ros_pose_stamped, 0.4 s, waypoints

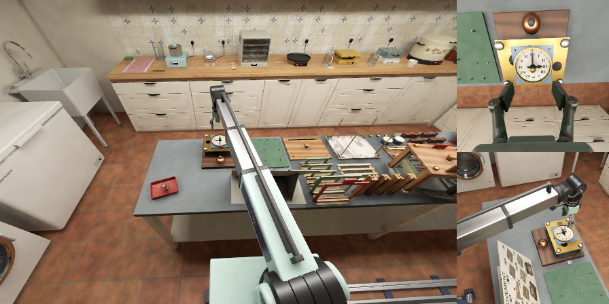R 865 188 226, 0 0 -100, 0 100 0, 70. Base. Head -2 48. Camera 34 167 900, 67 -3 -74, -4 -100 0
pose: {position: {x: 0.8649, y: 0.1878, z: 0.2260}, orientation: {x: -0.002, y: 1.000, z: 0.000, w: 0.002}}
gripper: {position: 0.0700}
base: {forward: 0.0000, left: 0.0000, turn_left: 0.000}
head: {pan: -0.043, tilt: 0.831}

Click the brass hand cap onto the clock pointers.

pose: {position: {x: 0.8648, y: 0.1877, z: 0.2282}, orientation: {x: 0.000, y: 1.000, z: -0.001, w: -0.002}}
gripper: {position: 0.0956}
base: {forward: 0.0000, left: -0.0007, turn_left: 0.000}
